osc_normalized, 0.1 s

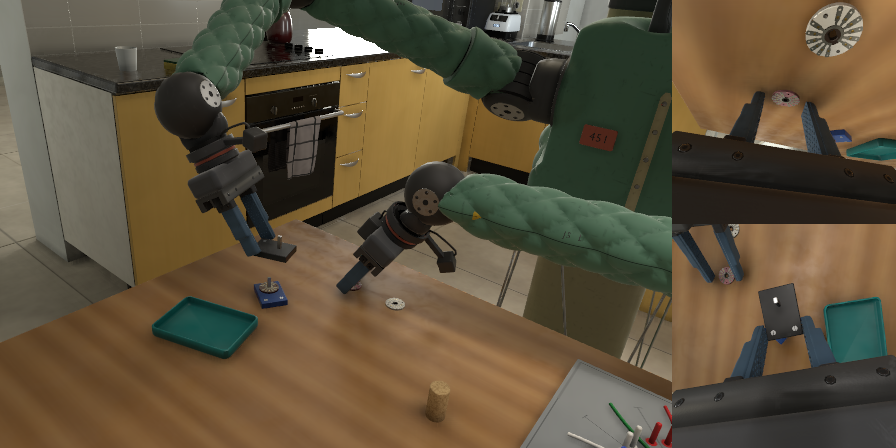R 802 -386 101, -12 49 -87, 97 26 1, 40. L 682 -291 16, 4 -55 -84, 100 7 0, 44. Camera 1317 59 455, -77 -47 -43, -55 83 6

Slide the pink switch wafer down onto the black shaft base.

[0.000, 0.000, 0.000, 0.000, 0.000, 0.000, 0.45, 0.003, -0.003, -0.002, 0.000, 0.000, 0.000, 0.64]
